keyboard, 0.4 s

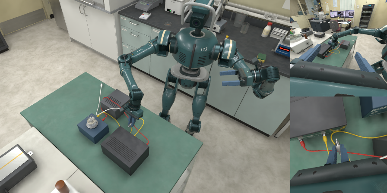R -77 997 746, -16 96 -22, -79 1 62, 12. L 386 646 761, -96 24 15, 22 27 94, 110. Base. Camera 1085, 0 71 70, 100 -1 0

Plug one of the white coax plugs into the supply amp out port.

R> a9 f25 s11 i5 l4 x12
